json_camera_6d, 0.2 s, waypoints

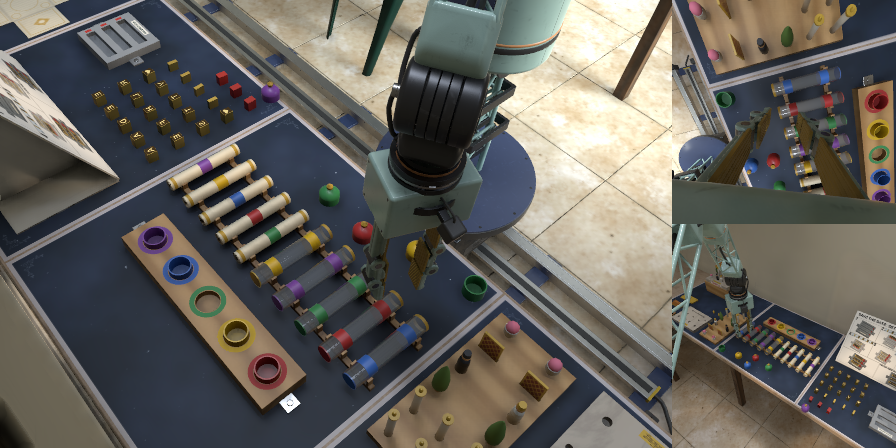R 91 79 954, -6 62 79, -95 22 -24, 52. Base. Camera 896, 5 -61 -79
{"arm": {"position": [0.091, 0.079, 0.954], "rotation": [0.319, 0.758, -0.569, -0.946, 0.216, -0.242], "gripper": 0.052}, "base": [0.000, 0.000, 0.000]}

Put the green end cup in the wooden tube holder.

{"arm": {"position": [0.140, 0.071, 0.964], "rotation": [0.320, 0.762, -0.563, -0.946, 0.227, -0.229], "gripper": 0.052}, "base": [0.000, 0.000, 0.000]}
